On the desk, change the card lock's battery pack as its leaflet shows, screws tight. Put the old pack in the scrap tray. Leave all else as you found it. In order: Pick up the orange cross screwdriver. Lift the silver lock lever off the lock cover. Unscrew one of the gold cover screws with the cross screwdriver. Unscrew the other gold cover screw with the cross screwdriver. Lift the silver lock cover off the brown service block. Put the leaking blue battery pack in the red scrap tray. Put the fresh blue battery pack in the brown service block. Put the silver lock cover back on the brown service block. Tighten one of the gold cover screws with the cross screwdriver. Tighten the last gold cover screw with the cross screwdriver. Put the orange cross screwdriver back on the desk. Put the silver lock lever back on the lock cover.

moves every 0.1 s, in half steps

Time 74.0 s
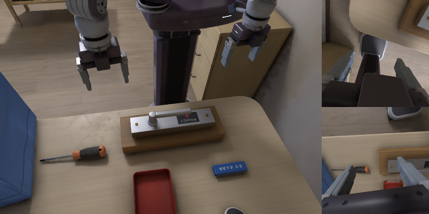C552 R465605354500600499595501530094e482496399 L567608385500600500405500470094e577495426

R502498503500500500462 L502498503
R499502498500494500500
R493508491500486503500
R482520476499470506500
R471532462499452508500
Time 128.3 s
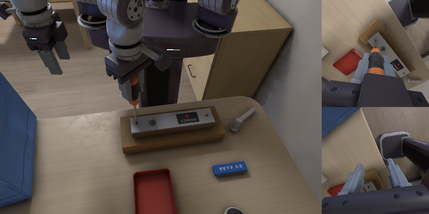C552 R433594360500600500505500600052e447485404 L485598339500600499556501583030e521497379

L503502500500380500500
L503502500500380500500
L503502500500378500500
L504502502499378498500
L504500502499380498500
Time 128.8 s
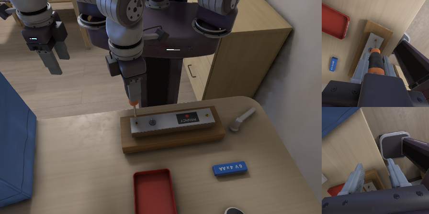C552 R433594360500600500505500600052e447485404 L485598339500600499450500587030e521497379

L504500502500380500500
L504500502500380500500
L504500502502380499500
L504500502502380499500
L504500502500380497500
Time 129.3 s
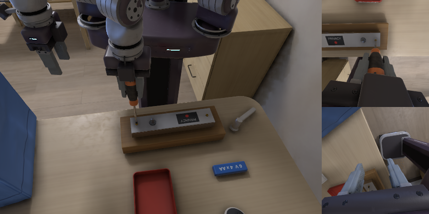C552 R433594360500600500505500600052e447485404 L485598339500600500400500492030e521497379

L504500502500382497500
L504500502502382499500
L505500504502380499500
L504500505502380499500
L504500505502380499500
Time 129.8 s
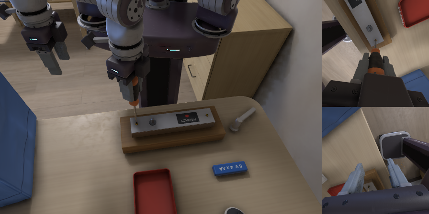C552 R433594360500600500505500600052e447485404 L485598339499600500463500407030e521497379

L502500503502390499500
L502494503502436499500
L501488502502492499500
L501486502502552499500
L501492502500596500500
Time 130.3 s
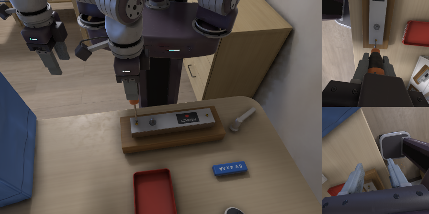C552 R433594360500600500505500600052e447485404 L485596339500600501496501400030e521496379

L501496502500614500500
L501498502500616500500
L501498502500618500500
L501498502502618499500
L501498502502618499500
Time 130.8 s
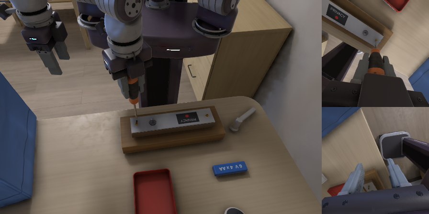C552 R433594360500600500505500600052e447485404 L485596339501600500410501457030e521496379

L503500500501618502500
L503500500501618502500
L501498502500618500500
L501498502500618500500
L501498502500618500500
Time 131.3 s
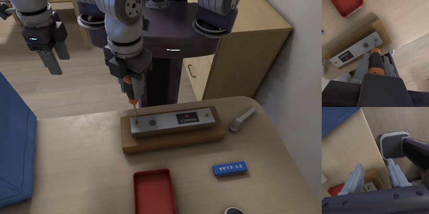C552 R433594360500600500505500600052e447485404 L485596339500600500421500562030e521496379

L501498502500618500500
L501498502500620500500
L503498500500618500500
L503498500500618500500
L501498502500618500500
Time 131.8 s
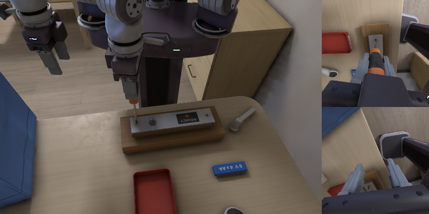C552 R433594360500600500505500600052e447485404 L485596339500600500520500598030e521496379

L501500502500618500500
L501500502500618500500
L501498502500620500500
L501498502500618500500
L501498502500610500500
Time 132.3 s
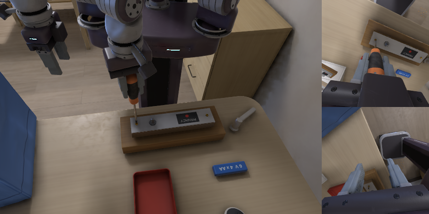C552 R433594360500600500505500600052e447485404 L485596339500600500597500526030e521496379

L501498502500568503500
L501498502500524503500
L501498502500504500500
hold
hold
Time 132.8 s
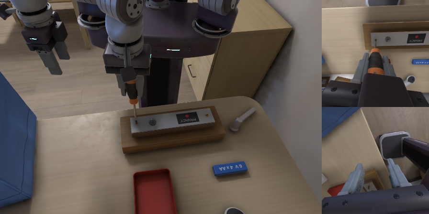C552 R433594360500600500505500600052e447485404 L485596339499600500600501495030e521496379

L501502502
L503506500
L504508502500502500500
L502506503
L502504503
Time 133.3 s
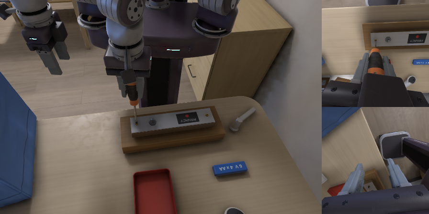C552 R433594360500600500505500600052e447485404 L485598339499600500600500495030e520496379

hold
hold
L502502503500450500500
L501502502500400500500
L501502502500382500500
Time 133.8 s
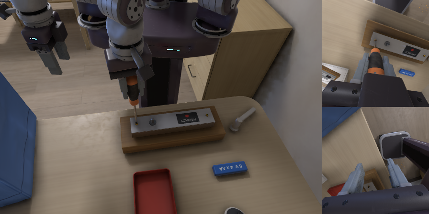C552 R433594360500600500505500600052e447485403 L485598339500600499592501540030e521496379

L503502500500380500500
L503502500500378500500
L503502500500378500500
L503502500500380500500
L503502500500380500500
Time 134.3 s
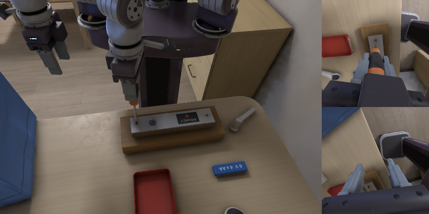C552 R433594360500600500505500600052e447485404 L485598339500600500504500600030e520496379

L503502500499378498500
L504502502499380498500
L504502502500380500500
L504502502500378500500
L503502500500378500500
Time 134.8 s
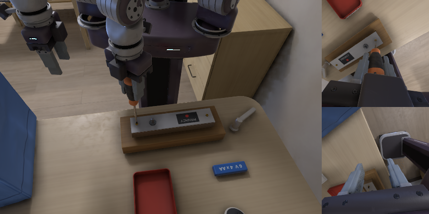C552 R433594360500600500505500600052e447485404 L485598339500600500412500547030e520496379

L503502500500380497500
L504502502500380497500
L504502502499380498500
L505502504500380500500
L504502502500380500500
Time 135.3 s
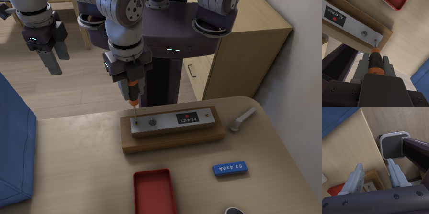C552 R433594360500600500505500600052e447485404 L485598339500600500419500441030e520496378

L504502502502380499500
L504502502502378499500
L502502503502378499500
L502502503502388499500
L504502505500428500500
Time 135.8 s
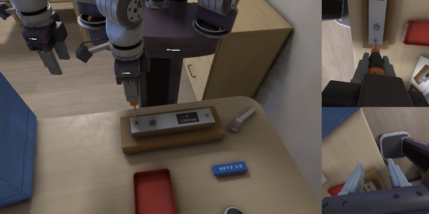C552 R433594360500600500505500600052e447485404 L485598339499600500510501401030e520496378

L504502505500472500500
hold
hold
L501502502502502499500
L503498500502504499500
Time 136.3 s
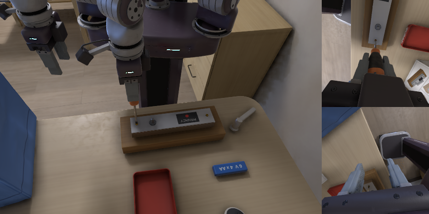C552 R433594360500600500505500600052e447485404 L485598339499600500515500401030e520496379

L503488500502506499500
L503476500502508499500
L505464504500516500500
L511456504500524500500
L520458502500542500500
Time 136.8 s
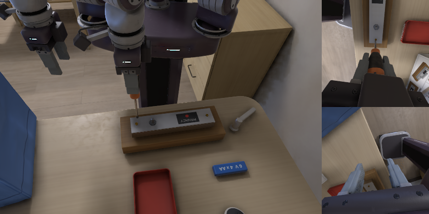C552 R433594360500600500505500600052e447485404 L486590339500600500499500400030e523494381

L530466502500562500500
L538474503500580500500
L545480506500592500500
L545482506500596500500e526482518
L545484506500598500500e522482516
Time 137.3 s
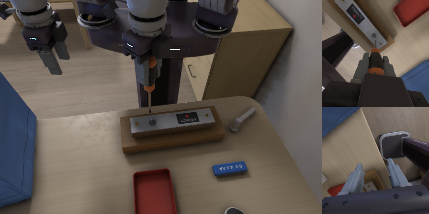C552 R433594360500600500505500600052e447484403 L497584340499600500427499431030e530490386

Re502504503 L545488506500598500500e521482514
L548494506500598500500e521488514
Re501506504 L549498508500598497500e517490512
L549500508499598498500
L546504507499598498500
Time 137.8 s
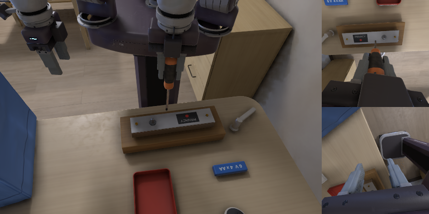C552 R433594360500600500505500600052e447485404 L509583342498600500401498516030e536486390

L546506507499598498500
L548506506500598497500
L548506506502598499500
L547506509500598500500
L547506509499598498500
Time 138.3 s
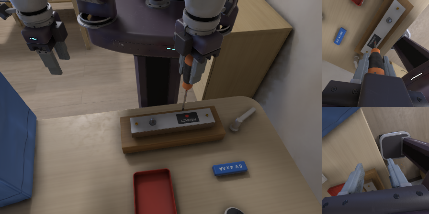C552 R433594360500600500505500600052e447485404 L522585343498600500453499588030e540485394

L547506509499598498500
L546508510499598498500
L545508513499598498500
L544508514499596498500
L544510514499594498500
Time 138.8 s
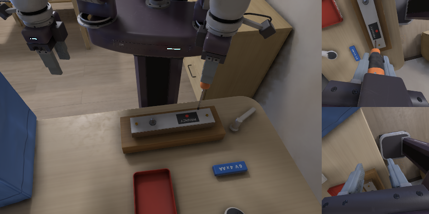C552 R433594360500600500505500600052e447485404 L534588346499600500540501592030e543485397

L541512514499590498500
L534514511499574498500
L525516509499554498500
L515516506502532499500
L507510502500514500500
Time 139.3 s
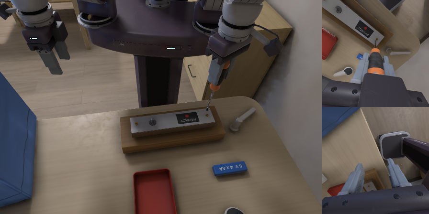C552 R433594360500600500505500600052e447485404 L541592348499600500580500560030e544486397

L501504502
hold
hold
L500498500
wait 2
L500500500
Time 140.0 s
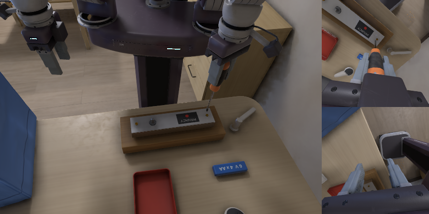C552 R433594360500600500505500600052e447485404 L540593348499600500581501559030e544486396

L499500498
hold
L498498501
hold
hold
L504506502
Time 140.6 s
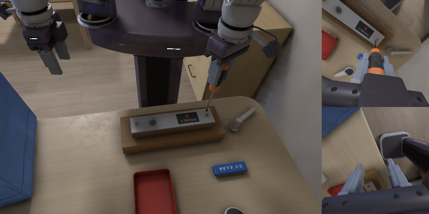C552 R433594360500600500505500600052e447485404 L540593348499600499581501559030e544486396

L508512504
L508516504502500499500
L508516504e500498480
Re498498494 L504514502e500496480
Re499500498 L501512502e499496483
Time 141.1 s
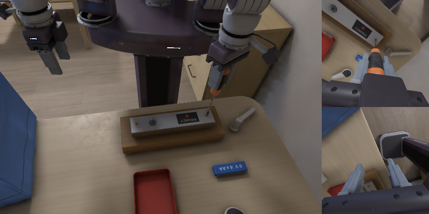C552 R433594360500600500505500600052e447484403 L542597348500600500581500559030e544486392

Re501504502 L500510503e500498487
L500506503
L501504504
hold
hold
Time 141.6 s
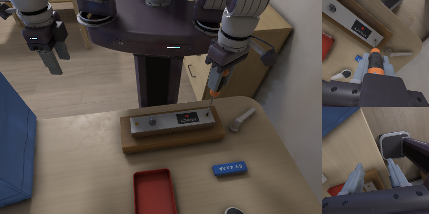C552 R433594360500600500505500600052e447485403 L542599349500600500581500559030e544486390

hold
L501500502500450500500
L502500503500402500500
L504500502500382500500
L503500500502382499500
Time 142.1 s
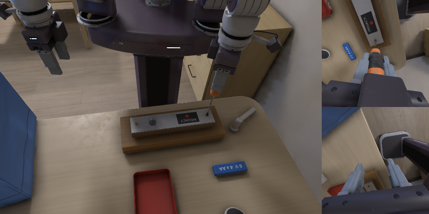C552 R433594360500600500505500600052e447485403 L542599349499600499524501597030e544486391

L503500500502382499500
L501500502502380499500
L501500502502380499500
L501500502502380499500
L503500500502380499500
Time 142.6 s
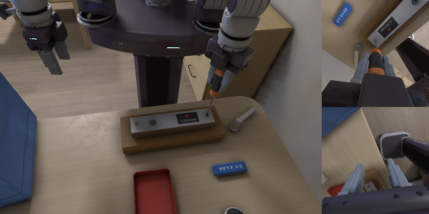C552 R433594360500600500505500600052e447485403 L542599349499600500423500564030e544486390

L504498502502380499500
L502498503500382497500
L502498503500382497500
L504498502500380497500
L504498502502380499500
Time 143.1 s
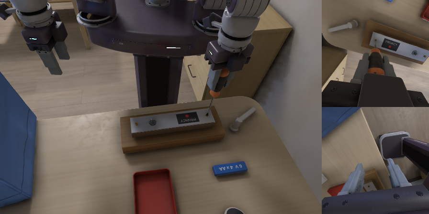C552 R433594360500600500505500600052e447485403 L542599349499600500409499459030e544486390

L504498502500380497500
L502498503500380497500
L502498503500382497500
L502498503502380499500
L504498502502380499500
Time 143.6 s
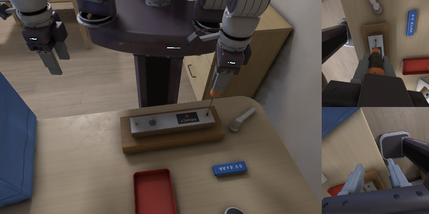C552 R433594360500600500505500600052e447485403 L542599349499600500497500400030e544486390

L502498503502380499500
L502498503500382497500
L502498503500390497500
L501492502502436499500
L503486500502492499500
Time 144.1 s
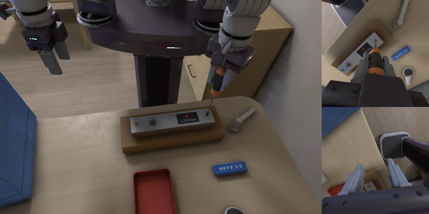C552 R433594360500600500505500600052e447485403 L542598349500600500572500430030e544486391

L502488499502552499500
L500494500500596500500
L498496501500616500500
L498498501500618500500
L500498500500616500500
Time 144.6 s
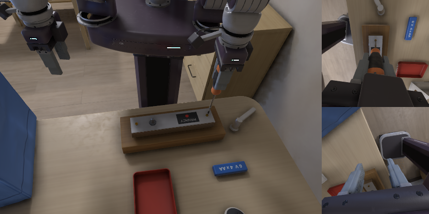C552 R433594360500600500505500600052e447485403 L542597349500600500488500401030e544485392

L501500502501616502500
L501500502501618502500
L501498502500618500500
L500498500500618500500
L500498500500618500500
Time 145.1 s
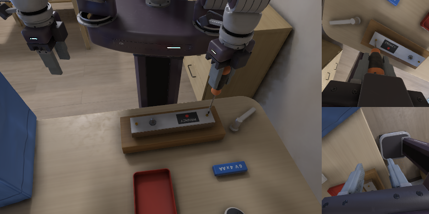C552 R433594360500600500505500600052e447485403 L542597349500600500406500466030e544485392

L500500500500618500500
L501500502500618500500
L501498502500618500500
L500498500500618500500
L500498500500618500500
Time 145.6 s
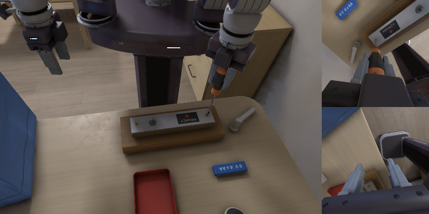C552 R433594360500600500505500600052e447485403 L542597348500600500427500568030e544485392

L501498502500618500500
L501498502500618500500
L498500501500618500500
L498500501500618500500
L501498502500620500500
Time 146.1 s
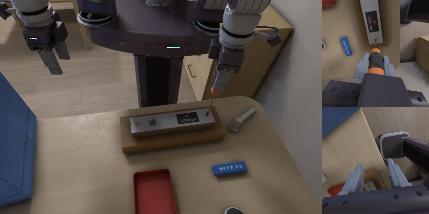C552 R433594360500600500505500600052e447485403 L542597349500600500528500596030e544485391

L501498502500618500500
L500500500500610500500
L500500500500570500500
hold
L501498502498504501500
